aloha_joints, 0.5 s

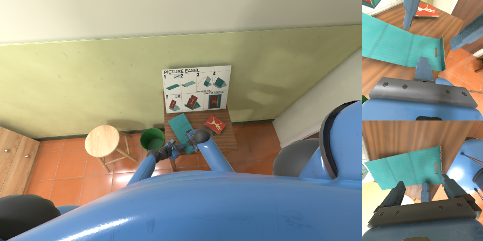R joints -17 -17 105 1 -72 -93, 367 -126 837, 26 9 -96, -91 -33 -27, 94. L joints -29 -6 66 73 -35 84, 364 -79 780, 29 -78 -56, -94 -34 0, 0. Torso joints 796. Base. Camera 89 -11 1701, 44 -8 -89, -19 -98 0
[-0.500, -0.110, 1.156, 1.274, -0.612, 1.472, 0.00, -0.290, -0.305, 1.832, 0.016, -1.253, -1.628, 1.00, 0.796, 0.000, 0.000, 0.000]

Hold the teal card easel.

[-0.505, -0.100, 1.126, 1.259, -0.606, 1.480, 0.00, -0.286, 0.050, 1.551, 0.012, -1.438, -1.630, 1.00, 0.795, 0.000, 0.000, 0.000]
